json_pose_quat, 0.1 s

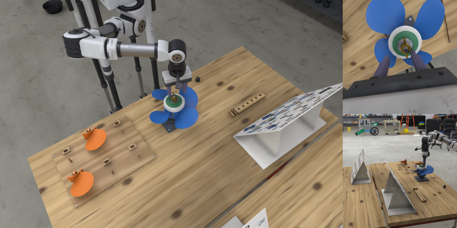R 640 -23 170, 1 1 -100, -30 -95 -1, 56. Base. Camera 1177 -411 952, -48 32 -82, 57 82 -1
{"arm": {"position": [0.640, -0.023, 0.170], "rotation": [0.003, -0.988, 0.153, -0.002], "gripper": 0.056}, "base": [0.000, 0.000, 0.000]}

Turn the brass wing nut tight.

{"arm": {"position": [0.638, -0.004, 0.170], "rotation": [0.003, -0.991, 0.131, -0.002]}}
